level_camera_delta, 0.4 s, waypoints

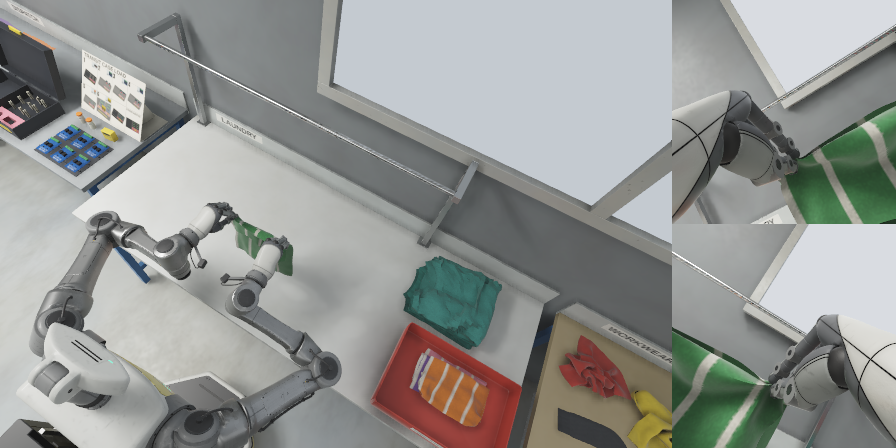R -76 1040 572, 29 63 72, 32 -77 55, 0, tips 17 42 134, 26 54 136, 2 53 134, -11 50 131. L -237 1040 667, 47 64 60, -33 77 -55, 0, tips 17 -42 135, 26 -55 136, 2 -54 135, -11 -49 131. Base. Camera 1461, 9 84 53, 99 -11 0

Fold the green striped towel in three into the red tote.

R500500500500500500500t506543475i492475487m503489493r500501501 L499499500500500500500t507455474i492526486m504512493r500498501 B499368502
